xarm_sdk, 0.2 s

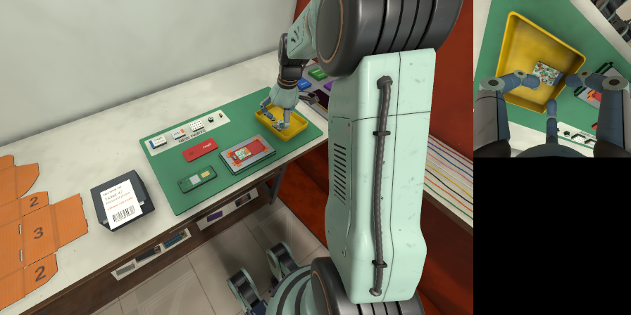R 430 -249 853, 0 0 -100, -9 100 0, 44, tips 0 -29 132, 27 15 133, -27 15 133. Base. Camera 46 170 1384, 50 -31 -81, -53 -84 0
arm.set_servo_cartesian([430.1, -249.0, 852.8, -179.8, 0.1, -174.6])
arm.set_gripper_position(265)
arm.move_thumb(0.0, -29.1, 132.1)
arm.move_index(26.8, 14.7, 132.7)
arm.move_middle(-27.0, 14.8, 132.6)
base.move(0.0, 0.0, 0.0)

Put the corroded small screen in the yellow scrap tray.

arm.set_servo_cartesian([420.6, -203.6, 858.7, -180.0, -0.1, -176.1])
arm.move_thumb(0.0, -29.3, 132.1)
arm.move_index(26.5, 14.8, 132.7)
arm.move_middle(-27.3, 14.2, 132.5)
base.move(-0.1, 0.0, 0.0)
